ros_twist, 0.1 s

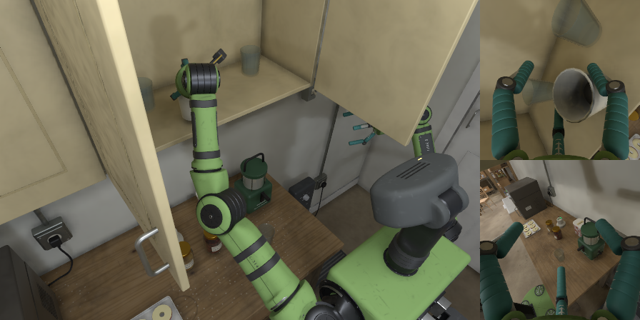R 445 -318 508, 50 84 -21, 85 -43 31, 102. L 691 132 718, 82 -24 -51, -49 -76 -43, 82. Camera -23 464 1166, 59 -42 -69, -58 -81 0

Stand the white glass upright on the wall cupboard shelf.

right_twist: {linear: {x: 0.000, y: 0.000, z: 0.000}, angular: {x: 0.00, y: 0.00, z: 0.00}}
right_gripper: {position: 0.102}
left_twist: {linear: {x: 0.003, y: 0.002, z: -0.012}, angular: {x: 0.00, y: 0.00, z: 0.00}}
left_gripper: {position: 0.061}
